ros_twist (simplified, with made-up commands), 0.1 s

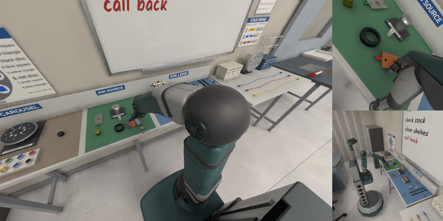R 459 86 24, -20 -4 -98, 96 17 -21, 49, tips 15 3 125, 15 90 125, 6 43 74. Base. Head -27 44. Camera 13 136 566, 64 -33 -69, -46 -89 0

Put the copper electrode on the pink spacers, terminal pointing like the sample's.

twist: {linear: {x: 0.039, y: 0.004, z: 0.065}, angular: {x: 0.02, y: -0.21, z: -0.02}}
gripper: {position: 0.049}
thumb: {thumb_x: 0.000, thumb_y: 0.000, thumb_z: 0.000}
index: {index_x: 0.000, index_y: 0.000, index_z: 0.000}
middle: {middle_x: 0.000, middle_y: 0.000, middle_z: 0.000}
cmd_vel: {linear: {x: 0.000, y: 0.000}, angular: {z: 0.00}}
head: {pan: 0.00, tilt: 0.00}
